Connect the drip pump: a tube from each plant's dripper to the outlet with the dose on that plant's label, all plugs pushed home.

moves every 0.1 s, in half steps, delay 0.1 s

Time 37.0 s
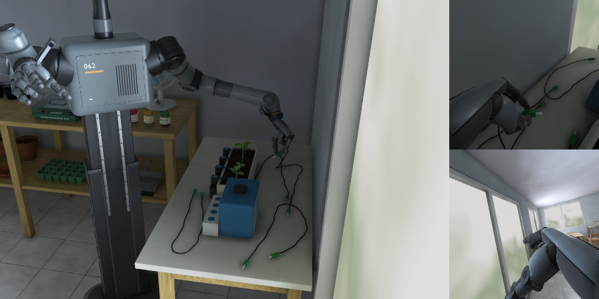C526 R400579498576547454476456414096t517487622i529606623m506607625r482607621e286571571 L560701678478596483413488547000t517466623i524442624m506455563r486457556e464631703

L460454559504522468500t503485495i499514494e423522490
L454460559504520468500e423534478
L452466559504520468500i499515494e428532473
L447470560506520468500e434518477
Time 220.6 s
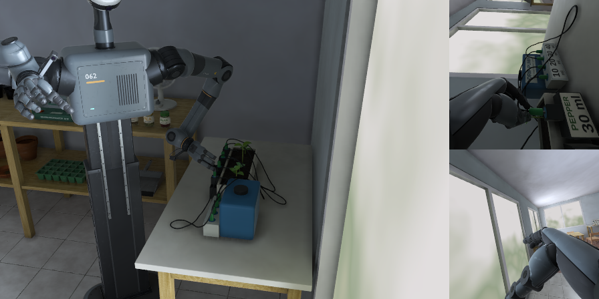C526 R400588498576547454476456414096t517487622i529606623m506607625r482607621e286580571 L492714661581558501478529593000t516459624i525440625m506456574r487460566e496620697

L500516502t504476489i498526488
L500522506t505475488i498527486m500500497r500500497
L501526508t506475487i498528485m500500497r500500497
L501528510t507477488m500500497
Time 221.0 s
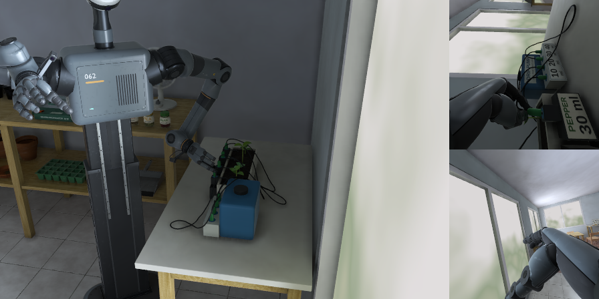C526 R399588497576547454476456414096t517487622i529606623m506607625r482607621e286580571 L492716661582557500479530593000t513453621i524444624m506456571r487460563e495621698

L503522508t507480490m500500497r500500497
Lm500500497r500500497
Lm500500497
Lm500500497r500499498
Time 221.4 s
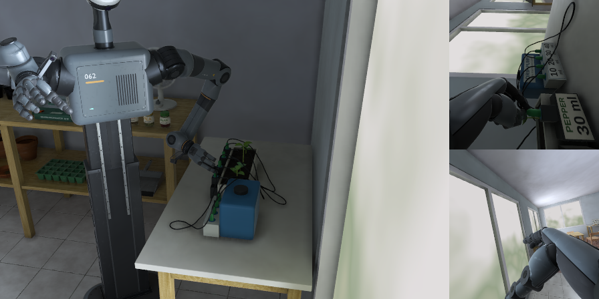C526 R399588497576547454476456414096t517487622i529606623m506607625r482607621e286580571 L493716661582557500479531593000t512451620i524445624m506456568r487460560e495622698

Lt508482490i498526486m500500497
L498514504t507484492i498523488m500500497r500499499
L500506502t507486494i498521490r500499499
L502498498t507487495i499520491r500499499
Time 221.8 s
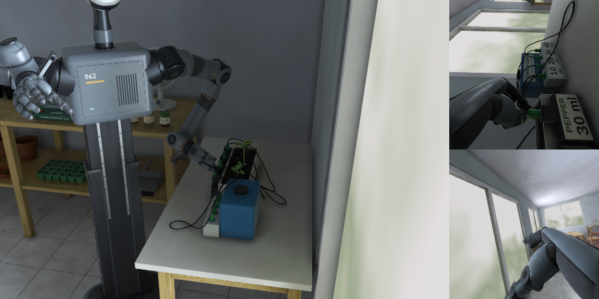C526 R399588498576547454476456414096t517487622i529606623m506607625r482607621e286580571 L493716662582557500479531593000t512451620i524445624m506455565r487459558e495622698

L502492498t506488495i498519491m500500499r500499499
L500492498r500499499
L498494498i499517492
L498494498
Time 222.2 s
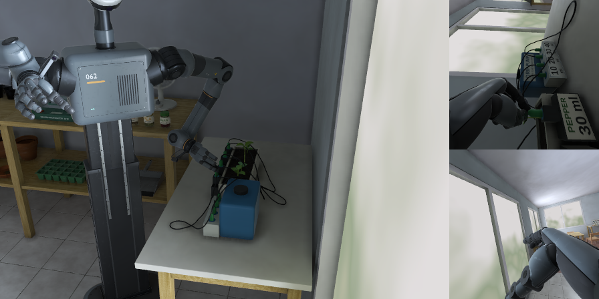C526 R400588498576547454476456414096t517487622i529606623m506607625r482607621e286580571 L494716661581558501478529593000t514453621i524446624m506455564r486457556e496620697

Lt505487494i499516492
hold
Lt505487495
hold
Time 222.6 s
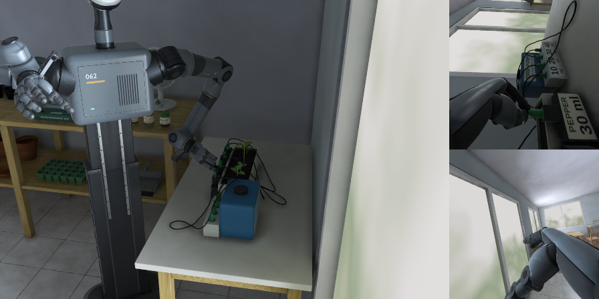C526 R400588498576547454476456414096t517487622i529606623m506607625r482607621e286580571 L494715661581558501478529593000t514454621i524447624m506455564r486457556e496620697

Li499515493
hold
hold
hold
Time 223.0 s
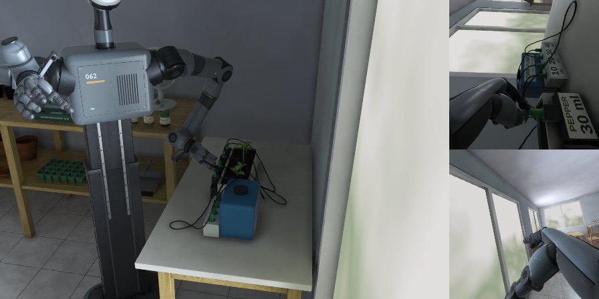C526 R400588498576547454476456414096t517487622i529606623m506607625r482607621e286580571 L494715661581558501478529593000t515454622i524447623m506455564r486457556e496620697

hold
hold
hold
hold
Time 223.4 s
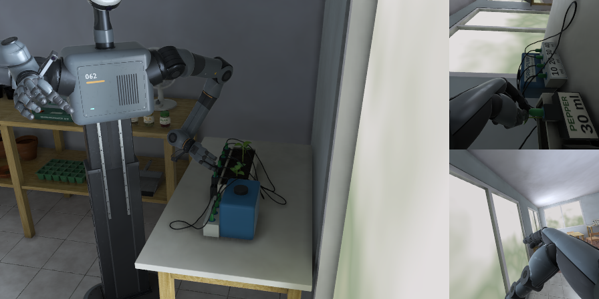C526 R400588498576547454476456414096t517487622i529606623m506607625r482607621e286580571 L494715661581558501478529593000t515454622i524447623m506455564r486457556e496620697

hold
hold
hold
hold
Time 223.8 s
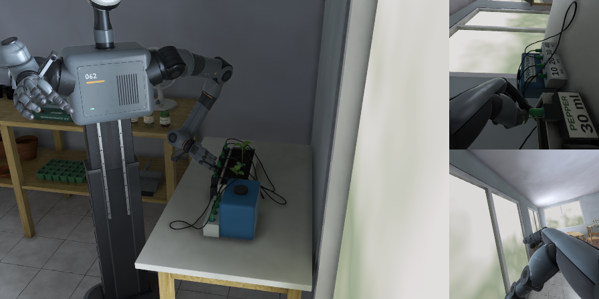C526 R400588498576547454476456414096t517487622i529606623m506607625r482607621e286580571 L494715661581558501478529593000t515454622i524447623m506455564r486457556e496620697

hold
hold
hold
hold
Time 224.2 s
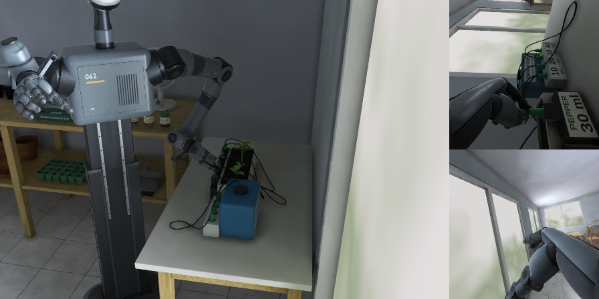C526 R400588498576547454476456414096t517487622i529606623m506607625r482607621e286580571 L493715661581558501478529593000t515454622i524447624m506455564r486457556e496620697

hold
hold
hold
hold
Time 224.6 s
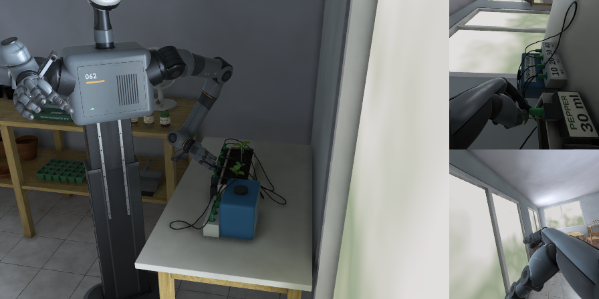C526 R400588498576547454476456414096t517487622i529606623m506607625r482607621e286580571 L493715661581558501478529593000t515454622i524447624m506455564r486457556e496620697

hold
hold
hold
hold
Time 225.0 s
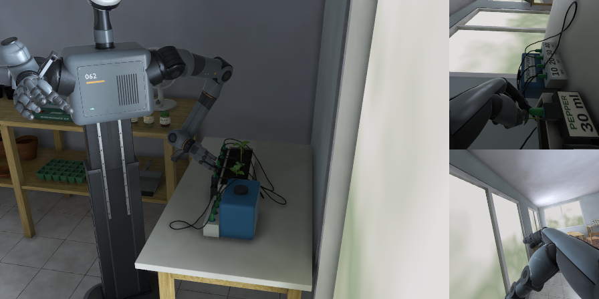C526 R400588498576547454476456414096t517487622i529606623m506607625r482607621e286580571 L493715661581558501478529593000t515454622i524447624m506455564r486457556e496620697

hold
hold
hold
hold
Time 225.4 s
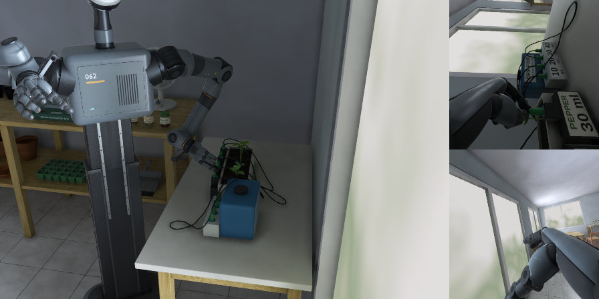C526 R400588498576547454476456414096t517487622i529606623m506607625r482607621e286580571 L493715661581558501478529593000t515454622i524447624m506455564r486457556e496620697

hold
hold
hold
hold
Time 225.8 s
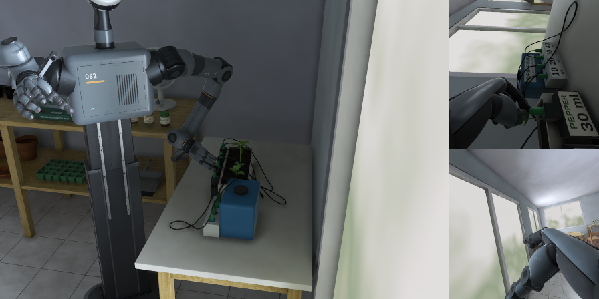C526 R400588498576547454476456414096t517487622i529606623m506607625r482607621e286580571 L493715661581558501478529593000t515454622i524447624m506455564r486457556e496620697

hold
hold
L504502506
L504506506
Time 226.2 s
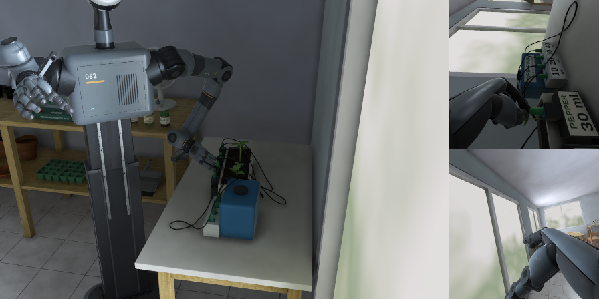C526 R400588498576547454476456414096t517487622i529606623m506607625r482607621e286580571 L493715661581558501478529593000t515454622i524447624m506455564r486457556e496620697

Lt503495497i499508496m500500502r500501502
Lt502509501i500496500m500501507r500503506
Lt502519502i501487501r500501507
Lt502520502i501487501m500500506r500500507
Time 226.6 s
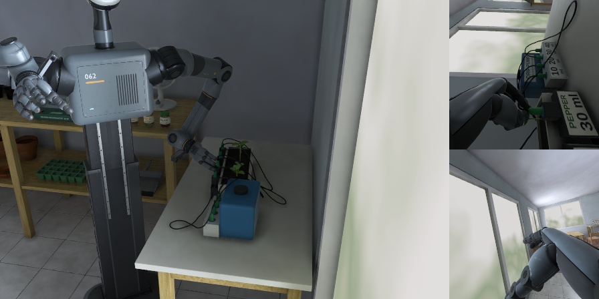C526 R399588498576547454476456414096t517487622i529606623m506607625r482607621e286580571 L494715661582558501478529593000t515456621i524445624m506456566r487458558e496620697

L500502502i501488501m500500506r500500506
Lt500506500i500496500
Lt500501500r500501502
Li500501500
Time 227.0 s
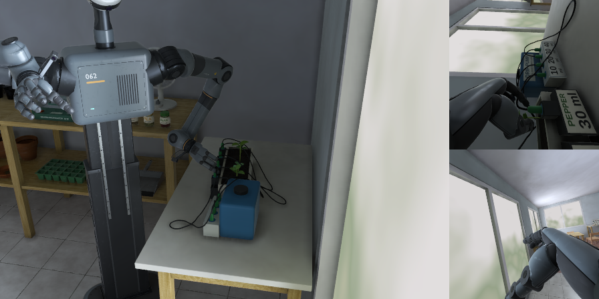C526 R400588498576547454476456414096t517487622i529606623m506607625r482607621e286580571 L494716662581558501478529593015t517475623i525432625m506456575r487459567e496620697

hold
L500500500500500502500
L496498500499500508500
L488496499499500512500
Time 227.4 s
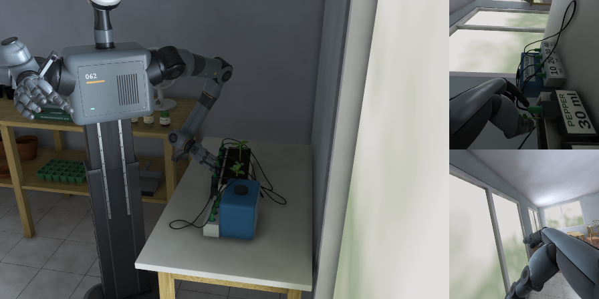C526 R400588498576547454476456414096t517487622i529606623m506607625r482607621e286580571 L494716661581559501478529593014t517475623i525433625m506456575r487460567e496620697

L480490499499500516500
L474484498499500518500
L470474498499500520500
L468466498497500518500t500504500i501496500
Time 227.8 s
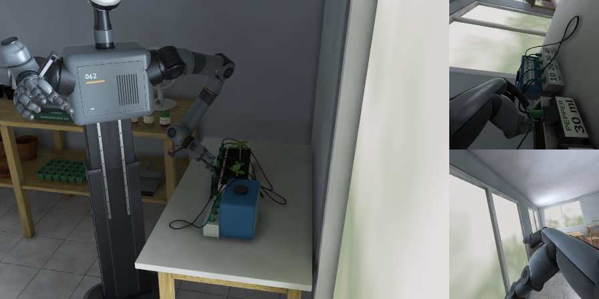C526 R400588498576547454476456414096t517487622i529606623m506607625r482607621e286580571 L489714661573569501474526593014t517475623i525433625m506456575r487460567e498616697

L462462505497506510500t500509500i501491500
L455460515500512504500t500514500i502486500
L448452528500516500500t500513500i501487500
L443448536500516498500
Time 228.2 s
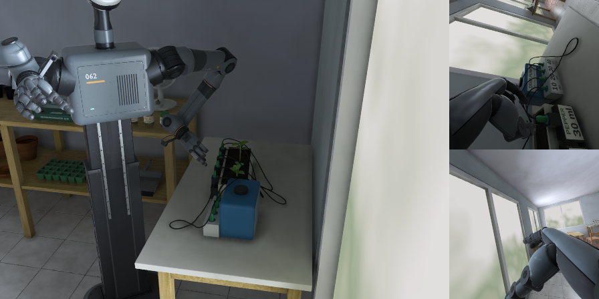C526 R400588498576547454476456414096t517487622i529606623m506607625r482607621e286580571 L481707662568574497476526594026t517482624i526424625m506456575r487460567e500610697

L447452538500516500500
L457460533500514500500t500502500
L470472526500514500500
L481482519500510500500
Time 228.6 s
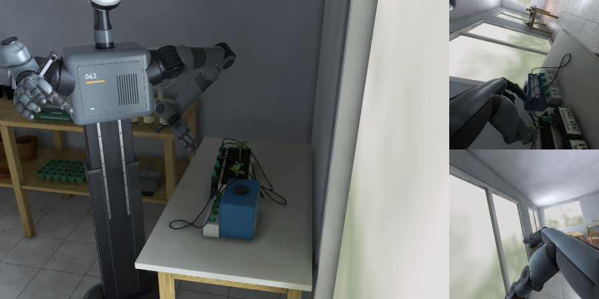C526 R400588498576547454476456414096t517487622i529606623m506607625r482607621e286580571 L470696669567574489487525596038t517491624i527416625m506456575r487460567e499606698

L491490509498506500500
hold
hold
hold
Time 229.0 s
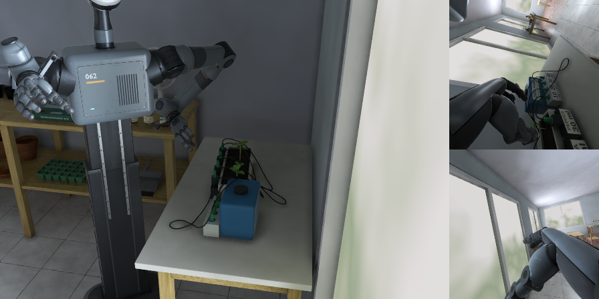C526 R400588498576547454476456414096t517487622i529606623m506607625r482607621e286580571 L467694671566574485492526596039t517492624i527416625m506456575r487460567e499605699

hold
hold
hold
hold
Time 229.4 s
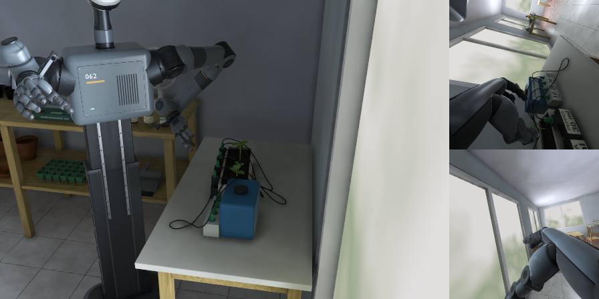C526 R400588498576547454476456414096t517487622i529606623m506607625r482607621e286580571 L467694671566574485492526596039t517492624i527416625m506456575r487460567e499605699

hold
hold
hold
hold
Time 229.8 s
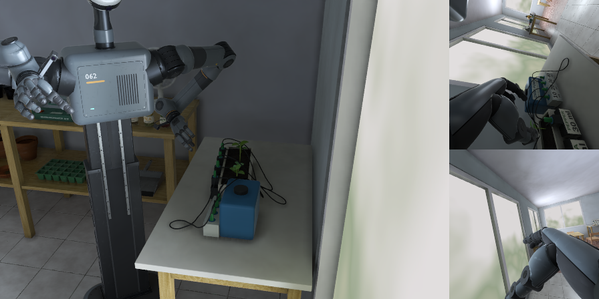C526 R400588498576547454476456414096t517487622i529606623m506607625r482607621e286580571 L467694671566574485492526596039t517492624i527416625m506456575r487460567e499605699

done
